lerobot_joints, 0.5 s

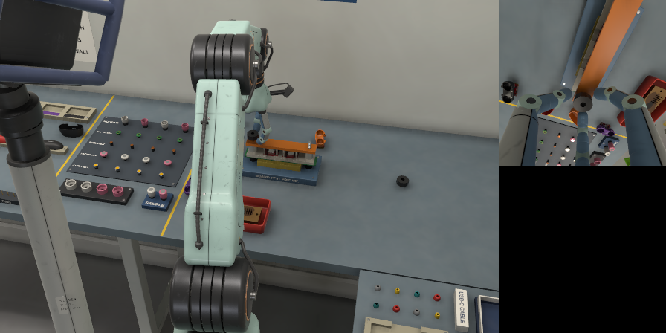R joints 13 31 78 3 61 -167, 543 -131 103, 0 0 -100, -89 46 0, 39, tips 0 -27 146, 24 14 146, -24 14 146. Torso joints 192. Base. Camera -628 -8 1002, 76 -7 -65, -12 -99 -2
{"j1.pos": 13.4, "j2.pos": 31.3, "j3.pos": 77.7, "j4.pos": 2.7, "j5.pos": 61.0, "j6.pos": -166.8, "grip.pos": 28, "thumb_x.pos": 0.0, "thumb_y.pos": -27.4, "thumb_z.pos": 146.3, "index_x.pos": 24.2, "index_y.pos": 14.0, "index_z.pos": 146.5, "middle_x.pos": -24.2, "middle_y.pos": 13.8, "middle_z.pos": 146.3, "t1.pos": 191.6, "forward.pos": 0.0, "left.pos": 0.0, "turn_left.pos": 0.0}

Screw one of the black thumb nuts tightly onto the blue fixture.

{"j1.pos": 13.4, "j2.pos": 31.3, "j3.pos": 77.7, "j4.pos": 2.7, "j5.pos": 61.0, "j6.pos": -166.1, "grip.pos": 22, "thumb_x.pos": 0.0, "thumb_y.pos": -23.4, "thumb_z.pos": 146.2, "index_x.pos": 20.2, "index_y.pos": 12.0, "index_z.pos": 146.5, "middle_x.pos": -20.2, "middle_y.pos": 11.8, "middle_z.pos": 146.3, "t1.pos": 191.6, "forward.pos": 0.1, "left.pos": 0.0, "turn_left.pos": 0.0}
